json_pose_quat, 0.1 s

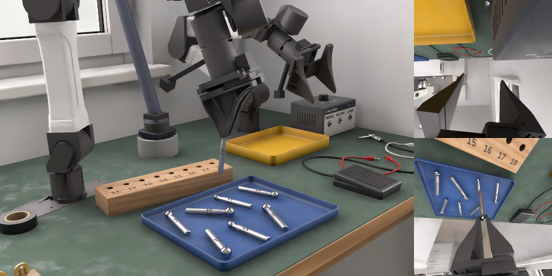R 326 -141 139, 34 9 -93, -26 97 0, 12. L 284 305 126, 85 -13 -50, 27 94 21, 75. Camera 832 -766 357, -63 72 -28, 76 65 -3
{"right": {"position": [0.326, -0.141, 0.139], "rotation": [0.179, -0.127, 0.975, 0.024], "gripper": 0.012}, "left": {"position": [0.284, 0.305, 0.126], "rotation": [0.498, 0.171, 0.850, 0.024], "gripper": 0.075}}

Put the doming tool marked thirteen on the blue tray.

{"right": {"position": [0.353, -0.128, 0.129], "rotation": [0.167, -0.127, 0.978, 0.019], "gripper": 0.011}}
